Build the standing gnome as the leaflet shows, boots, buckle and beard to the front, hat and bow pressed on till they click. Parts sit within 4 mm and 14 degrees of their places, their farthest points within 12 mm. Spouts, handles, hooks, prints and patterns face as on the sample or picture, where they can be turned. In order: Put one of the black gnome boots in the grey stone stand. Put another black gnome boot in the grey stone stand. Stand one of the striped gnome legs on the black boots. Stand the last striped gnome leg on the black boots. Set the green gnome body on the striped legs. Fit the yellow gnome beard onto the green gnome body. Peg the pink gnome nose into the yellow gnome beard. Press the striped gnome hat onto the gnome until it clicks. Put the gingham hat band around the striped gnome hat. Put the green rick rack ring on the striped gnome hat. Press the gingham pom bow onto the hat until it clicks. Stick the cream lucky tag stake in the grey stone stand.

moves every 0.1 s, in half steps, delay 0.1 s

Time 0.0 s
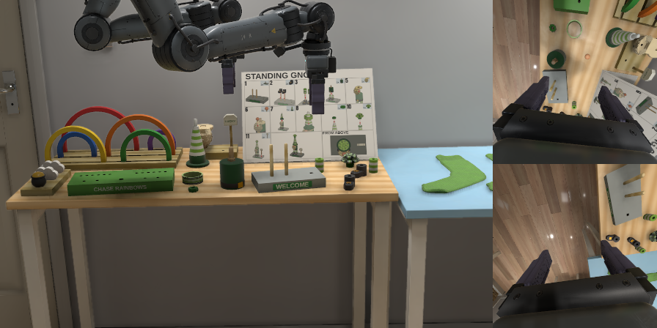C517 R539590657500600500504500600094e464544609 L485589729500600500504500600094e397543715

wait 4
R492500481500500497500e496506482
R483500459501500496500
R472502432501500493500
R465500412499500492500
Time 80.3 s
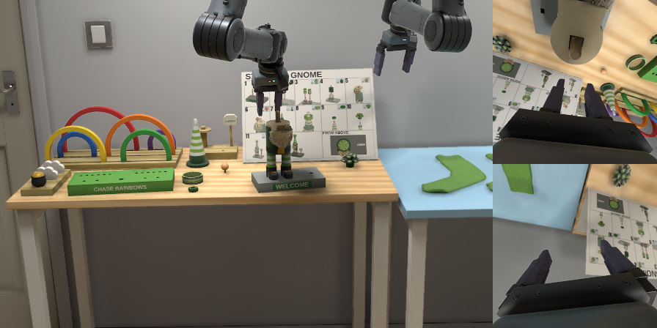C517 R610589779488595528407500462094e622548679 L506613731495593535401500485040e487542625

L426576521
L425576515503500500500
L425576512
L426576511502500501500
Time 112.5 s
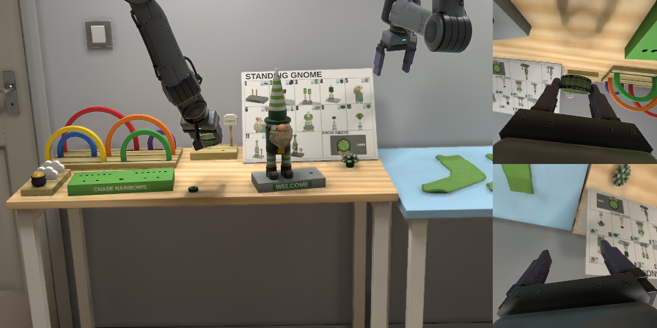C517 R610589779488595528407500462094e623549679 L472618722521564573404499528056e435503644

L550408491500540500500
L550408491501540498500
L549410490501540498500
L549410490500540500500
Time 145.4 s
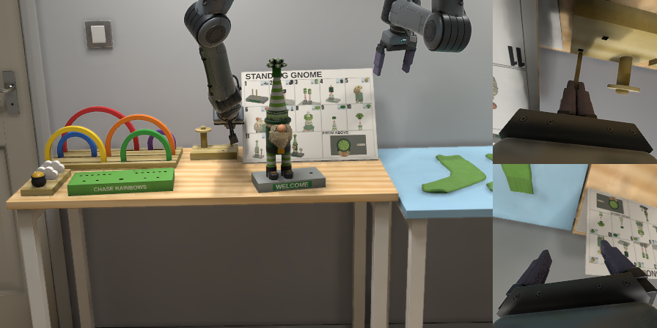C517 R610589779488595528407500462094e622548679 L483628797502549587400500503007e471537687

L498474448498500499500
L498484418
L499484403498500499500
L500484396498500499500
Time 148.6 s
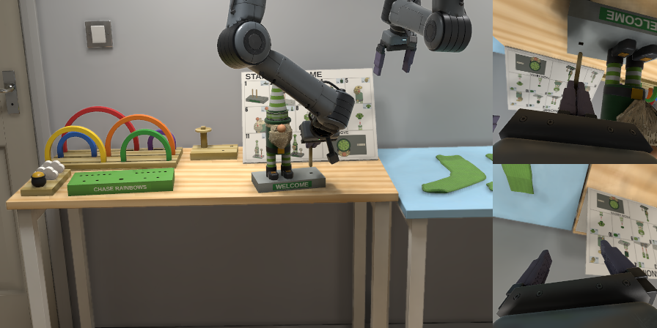C517 R610589779488595528407500462094e622548679 L540627714486553584401500484007e497546630

hold
hold
L500500500
hold
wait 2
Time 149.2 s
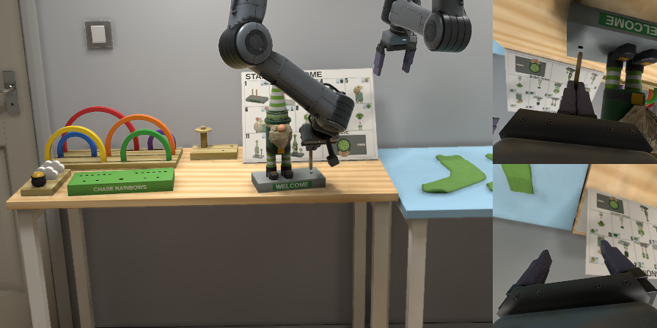C517 R610589779488595528407500462094e622548679 L541628714486553584401500484007e498546631

L501508498
L502516497
L502518497
L501518498498500499500
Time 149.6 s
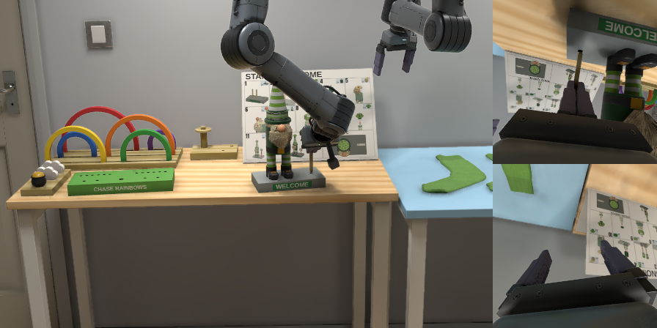C517 R610589779488595528407500462094e622548679 L541631713486552584401500484007e499547631

L500522500
L501526498
L501522498
L501516498
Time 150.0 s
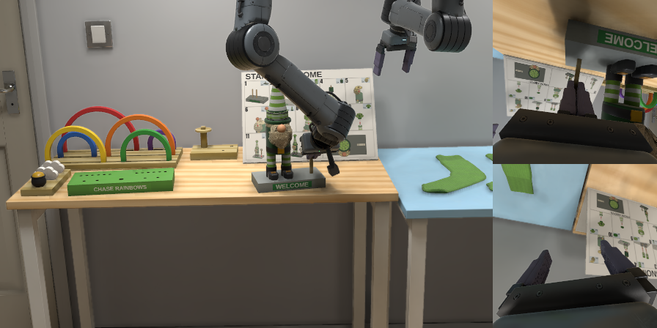C517 R610589779488595528407500462094e622548679 L541636714486553584401500484007e502548633

L500510497
hold
hold
L501502498e495502506
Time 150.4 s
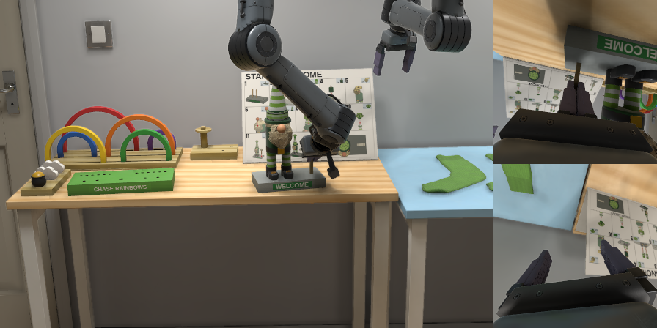C517 R610589779488595528407500462094e622548679 L541636714486553584401500484007e503548633

L500500500500500500511
hold
hold
hold
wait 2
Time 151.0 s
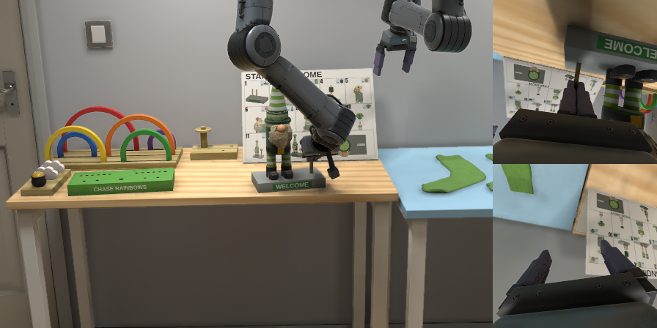C517 R610589779488595528407500462094e622548679 L541636714486553584401500484007e502548634

hold
hold
hold
hold
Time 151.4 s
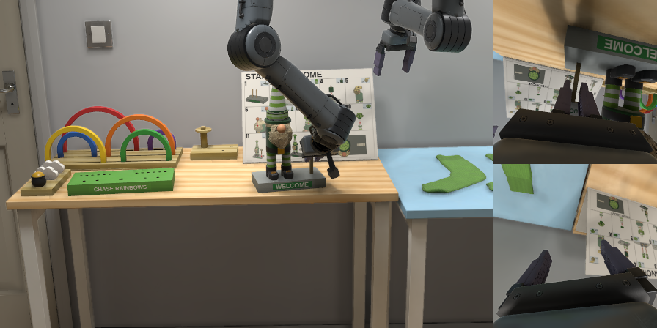C517 R610589779488595528407500462094e622548679 L541636714486553584401500484018e502548634

hold
hold
hold
hold
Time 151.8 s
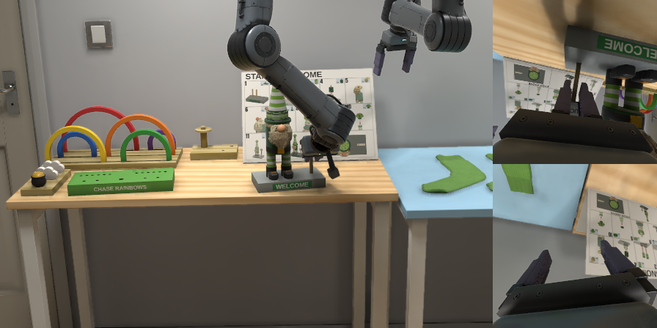C517 R610589779488595528407500462094e622548679 L541636714486553584401500484018e502548634

hold
hold
hold
L502490484
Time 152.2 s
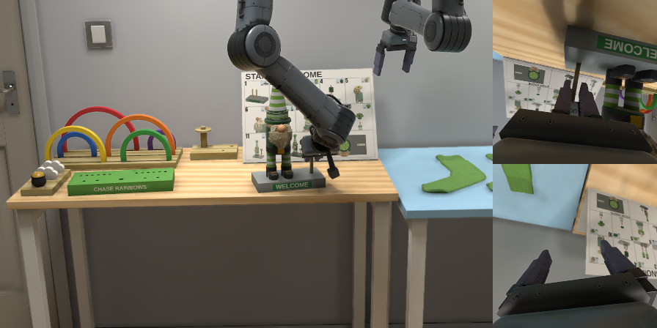C517 R610589779488595528407500462094e622548679 L541636714486553584401500484018e502548634

L507478465500500500540
L517466445498500499540
L525454436500500500540
L534446427500500500540
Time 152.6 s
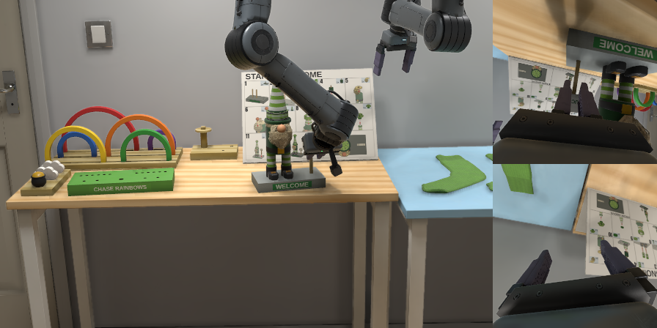C517 R610589779488595528407500462094e622548679 L544629703487553584401501484022e500545626

L538442425500500500540
L536446431500500500540e518470441
L530456445502500501540e525466438
L521470460502500501529e521474453
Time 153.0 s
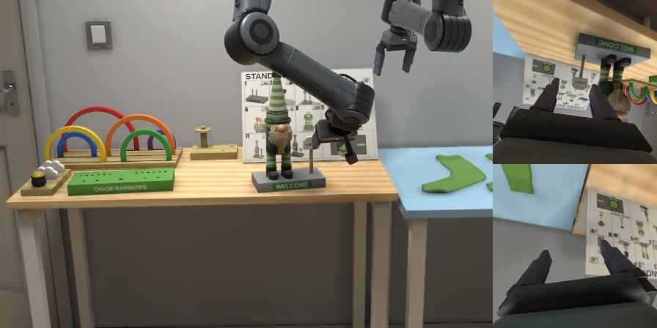C517 R610589779488595528407500462094e622548679 L551618690487554583401501484072e503539613

L513480477e514484473
L505490491
hold
hold
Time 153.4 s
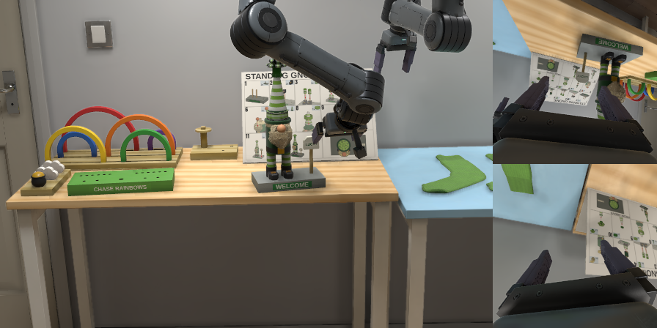C517 R610589779488595528407500462094e622548679 L553615685486553584401500484094e505536610

hold
hold
hold
hold
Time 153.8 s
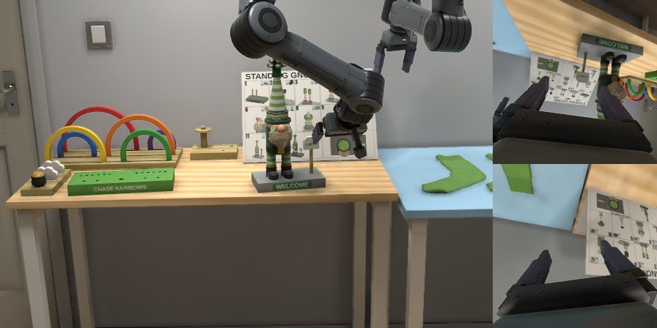C517 R610589779488595528407500462094e622548679 L553615685486553584401500484094e505536610

hold
hold
hold
hold
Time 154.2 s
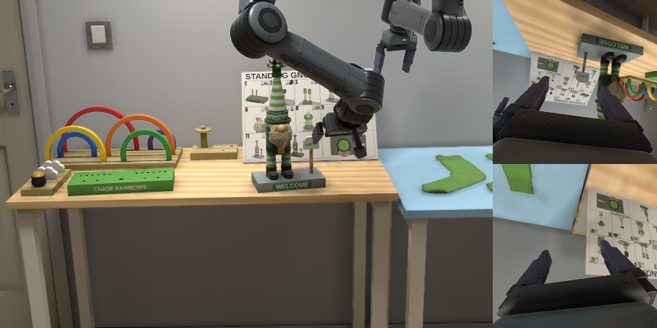C517 R610589779488595528407500462094e622548679 L553615685487553584401500484094e505536610

done
